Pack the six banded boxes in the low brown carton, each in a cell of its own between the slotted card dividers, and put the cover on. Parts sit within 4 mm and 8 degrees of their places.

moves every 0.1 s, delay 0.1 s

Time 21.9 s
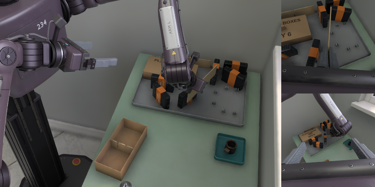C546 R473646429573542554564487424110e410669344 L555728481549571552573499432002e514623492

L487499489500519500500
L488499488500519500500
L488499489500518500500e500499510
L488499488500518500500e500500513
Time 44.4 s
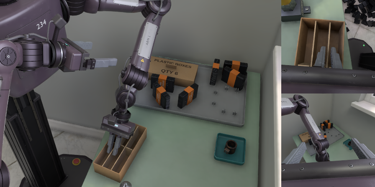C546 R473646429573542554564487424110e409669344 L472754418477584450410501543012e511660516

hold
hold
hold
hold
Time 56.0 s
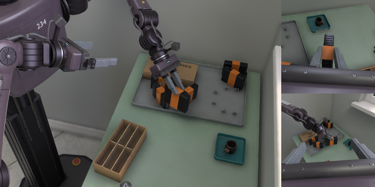C546 R473646429573542554564487424110e409669344 L532717459544567440428486431027e473641565

L479496478498518500500
L478496479498519500500
L477496480499519499500
L476496479499518499500
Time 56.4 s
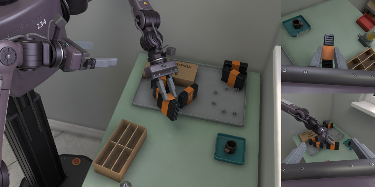C546 R473646429573542554564487424110e409669344 L523716449526565429412486455027e477641563

L476496480499518499500
L476496480499519499500
L476496480498519499500
L475496481498518499500
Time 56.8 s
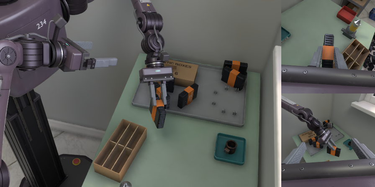C546 R473646429573542554564487424110e409669344 L512714440505563423403487482027e483642559

L474496481499518499500
L474496481499518499500
L475496481499518499500
L475497482499519499500
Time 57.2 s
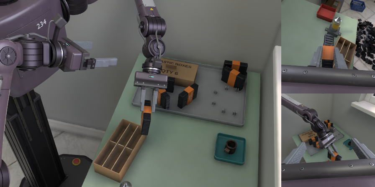C546 R473646429573542554564487424110e409669344 L502713431484562423401488510027e491643553

L474498482498519500500e523499477
L475502482498518500500e524498474
L476508484499517499500
L482515489499512499500
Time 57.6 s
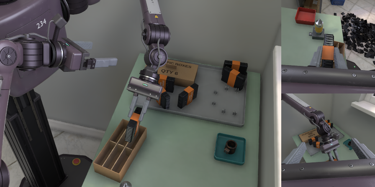C546 R473647429573542554564487424110e409669344 L491715424464560429408489538027e501643542

L490519494500507499500
L495513498
hold
hold
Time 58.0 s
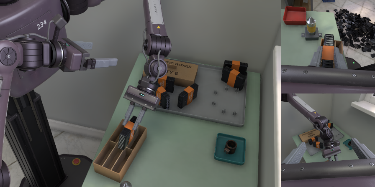C546 R473646429573542554564487424110e410669344 L489720422460561431411490544027e504644538

hold
hold
hold
L500500499
hold
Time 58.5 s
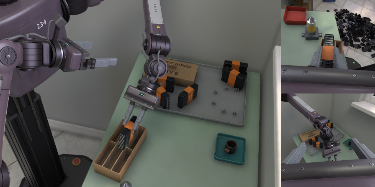C546 R473646429573542554564487424110e409669344 L489720422460561431411490543027e504644538

L499500500
hold
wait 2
L493500487
L487500474
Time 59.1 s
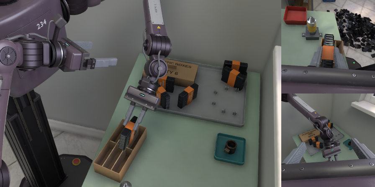C546 R473646429573542554564487424110e409669344 L489721421460561431410490543027e505645536

L485500469499500500500
L486501471
L491507483500500500500
L497512495
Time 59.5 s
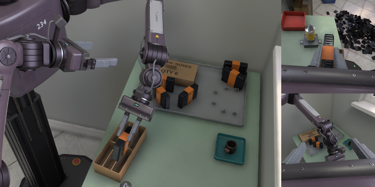C546 R473646429573542554564487424110e409669344 L483722408459560431411490544027e510648525

L499515501
L499515502
L499512501
L500509500
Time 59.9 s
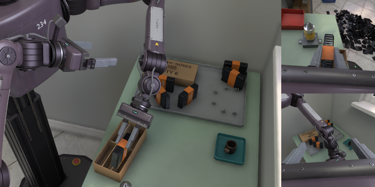C546 R472646429573542554564487424110e410669344 L483728408459560431411490544027e510651523

L501504499
L501502499
L501502500
L500503501499500499500
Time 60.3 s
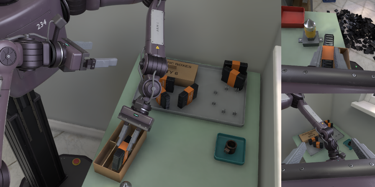C546 R473646429573542554564487424110e410669344 L484731408459560431411490544027e511651523

L498504503499500498500
L497503505499499497500e500497501
L496502504499499495500e500497501
L496502502499500495500
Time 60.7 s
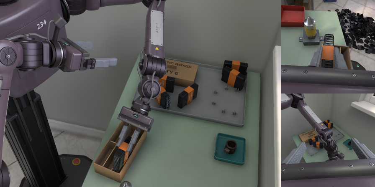C546 R473646429573542554564487424110e409669344 L484733409462561430410494543027e510651524

L495504499502500495500
L495508497504499494500
L496513497505500495500
L496517497505500497500
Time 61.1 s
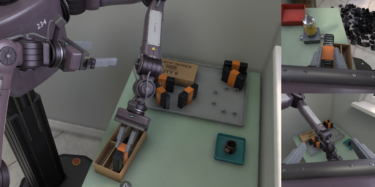C546 R473646429573542554564487424110e409669344 L482736409468566432410500543027e511652520

L498518497504500498500
L498518499
L498514500501500499500
L498509501
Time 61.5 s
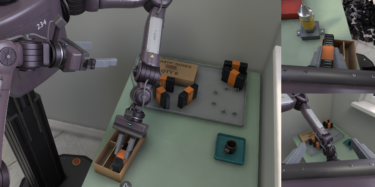C546 R473646429573542554564487424110e409669344 L482744408469570436410500543027e512655516

L499504501
hold
hold
L499499500500500500510
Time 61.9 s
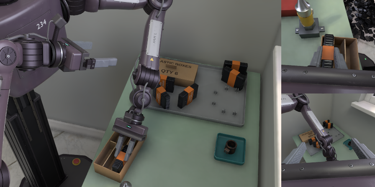C546 R472646429573542554564487424110e409669344 L482746408470571436410500543027e512655515

L499499500500500500505
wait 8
L499500501
hold
hold
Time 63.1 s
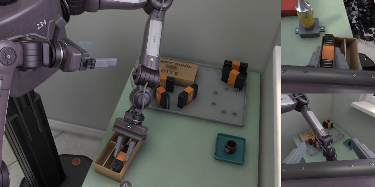C546 R472646429573542554564487424110e409669344 L482746408469570436410500543032e512655516

hold
L499483501
L502469503500499500508
L515472514501495500500
L528483526502491500500
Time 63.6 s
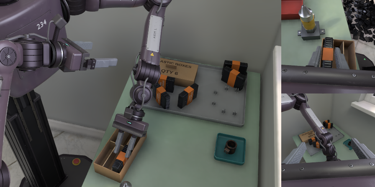C546 R473646429573542554564487424110e409669344 L483737409471570435409500541032e511651522

L536491533502489501500
L538498536503489501500
L540500536503489500500
L540500536503488500500e485492525
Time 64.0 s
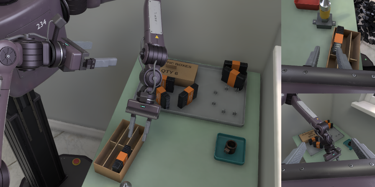C546 R473646429573542554564487424110e409669344 L500734424481573434403498525040e504647538

L540500536504488501500e486492521
L539500536504488501500
L539500537503488500500
L539500537503488500500
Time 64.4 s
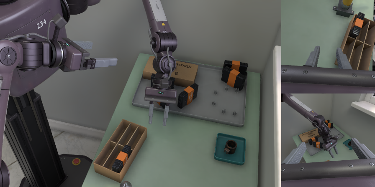C546 R473646429573542554564487424110e409669344 L518735441492576436400496507040e496644548

L538500536503488500500
L539499536503488500500
L539499536504488501500
L539500536504488500500
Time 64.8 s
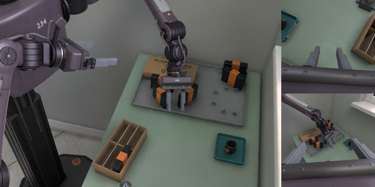C546 R473646429573542554564487424110e409669344 L536735458503579439401495488040e491643553

L539499536503488500500
L539499537503488500500
L539499537503488500500
L539499537503488500500
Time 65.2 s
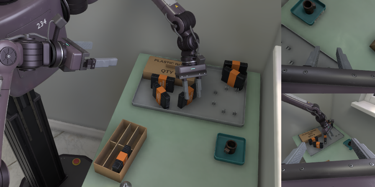C546 R473646429573542554564487424110e409669344 L554735474514582444405495470040e490643554

L539499537504488500500
L539499537504488500500
L539500537503488500500
L539499537503488500500e512499488
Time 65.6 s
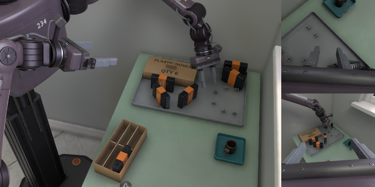C546 R473646429573542554564487424110e409669344 L572735491523585452412496452040e493643551

L538499537504488500500
L539497537504488500500
L537500538503488501500
L536502536503488500500
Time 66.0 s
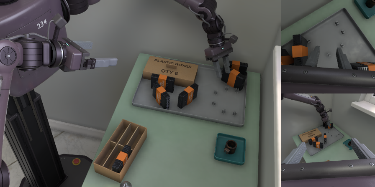C546 R473646429573542554564487424110e409669344 L590735508530587461422498437040e500644544

L527507527503491500500
L517510517502494500500
L508506508
L500501503
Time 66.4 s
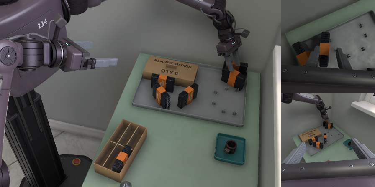C546 R473646429573542554564487424110e409669344 L601739519533588467430499428040e505647535

hold
hold
hold
hold
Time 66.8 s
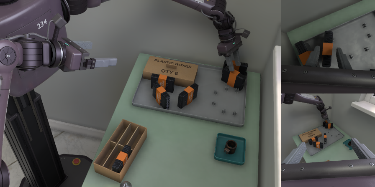C546 R472646429573542554564487424110e409669344 L601739519534588467431500428040e505647535

L499498498
L498498498
hold
hold
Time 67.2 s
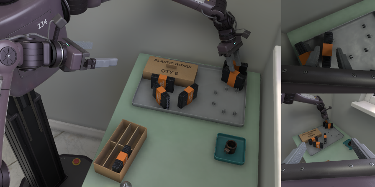C546 R473646429573542554564487424110e409669344 L601739519534588467431500428040e505647535

hold
hold
L503503496
L508509492
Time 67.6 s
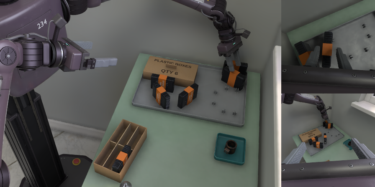C546 R472646429573542554564487424110e409669344 L602740518534588467431500428040e506648534

L507513492500499500500
L504514494501499499496
L501509497
L499503499
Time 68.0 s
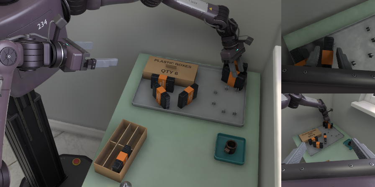C546 R473646429573542554564487424110e409669344 L605746516534588468431501428040e509653527

L498500499
hold
hold
L497499500500500500496
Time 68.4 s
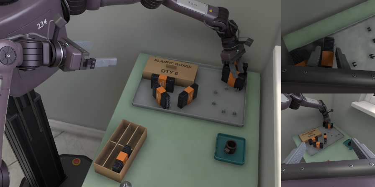C546 R473646429573542554564487424110e409669344 L605746516535588468431501428036e509654526

hold
L498498500500500500496
hold
L497498499500500500496
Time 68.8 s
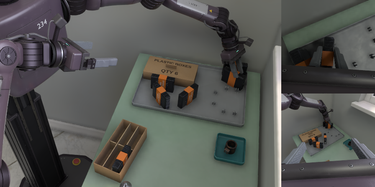C546 R473646429573542554564487424110e409669344 L605746516534588468431501428028e509654526

hold
L497498499500500500496
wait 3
L497497501
hold
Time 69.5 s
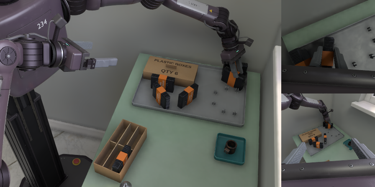C546 R473646429573542554564487424110e409669344 L605746516534588468431500428027e509654526

L497498500
hold
hold
L498482500
L496466499
